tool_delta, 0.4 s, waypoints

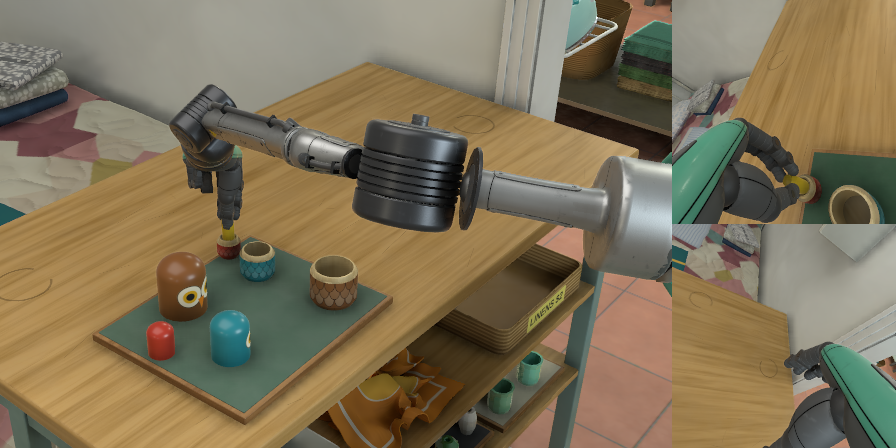R 314 398 1335, 0 100 0, -44 0 90, 96, tips 15 -12 123, 21 106 124, 4 106 125, -13 107 122, -28 104 102. L -129 677 1144, 0 100 2, 3 2 -100, 6, tips 15 -36 124, 24 -57 125, 6 -59 125, -10 -42 56, -22 -42 51. Camera 753, 1 52 86, 100 -3 0

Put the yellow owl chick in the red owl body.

R500500500 L499501516500500500499t500501500i500499500m500499500r500501501l501501501
